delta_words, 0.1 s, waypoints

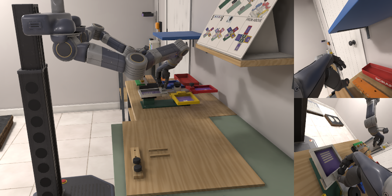R 78 406 1492, 0 100 0, -62 0 78, 21, tips 15 28 125, 24 66 125, 6 63 126, -10 40 66, -22 39 59. L 29 360 1939, 55 75 37, -15 52 -84, 33, tips 15 -23 124, 24 -71 125, 7 -71 125, -10 -41 66, -21 -39 60. Base. Camera 517, -1 31 95, 100 2 0

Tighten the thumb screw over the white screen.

R right 1 near 1 cw 1 close 16t500510498i499495500m500499498r500500497l501500497 L right 0 tipaway 0 close 1t500499500i500501500m500501500r500500500l500500500 B500500500
